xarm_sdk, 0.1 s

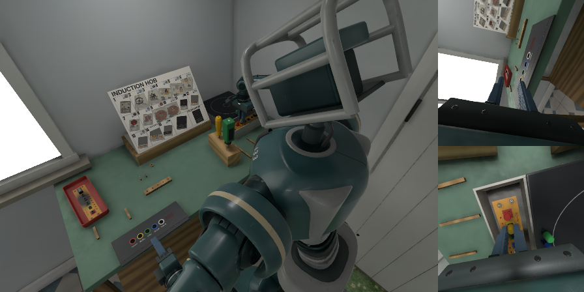R 500 -416 813, 1 1 -100, 98 -18 1, 13. L 302 304 808, 98 -17 -14, -14 2 -99, 30. Base. Camera -58 385 1488, 50 -55 -67, -76 -65 -3
right.set_servo_cartesian([499.7, -416.1, 813.0, 179.3, -0.7, 79.7])
right.set_gripper_position(99)
left.set_servo_cartesian([302.2, 303.6, 807.7, -97.9, -0.2, -99.6])
left.set_gripper_position(230)
base.move(0.0, 0.0, 0.0)

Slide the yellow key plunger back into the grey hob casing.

right.set_servo_cartesian([499.7, -416.2, 808.0, 179.4, -0.8, 79.7])
right.set_gripper_position(3)
left.set_servo_cartesian([302.3, 303.4, 807.8, -97.9, -0.2, -99.6])
base.move(0.0, 0.1, 0.0)
